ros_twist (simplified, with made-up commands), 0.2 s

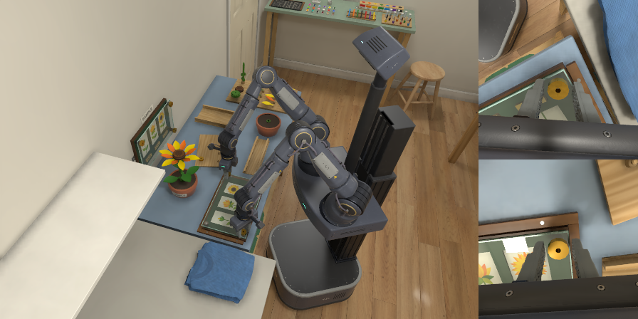R 473 -204 53, 0 0 -100, -54 -84 0, 35. L 474 129 53, 0 0 -100, 90 45 0, 36. Base. Camera 697 913 1335, -17 -67 -72, -98 22 2

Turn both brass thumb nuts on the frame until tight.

right_twist: {linear: {x: -0.001, y: 0.001, z: 0.002}, angular: {x: 0.00, y: 0.00, z: 2.05}}
right_gripper: {position: 0.035}
left_twist: {linear: {x: 0.000, y: 0.000, z: 0.000}, angular: {x: 0.00, y: 0.00, z: 0.00}}
left_gripper: {position: 0.036}
cmd_vel: {linear: {x: 0.000, y: 0.000}, angular: {z: 0.00}}
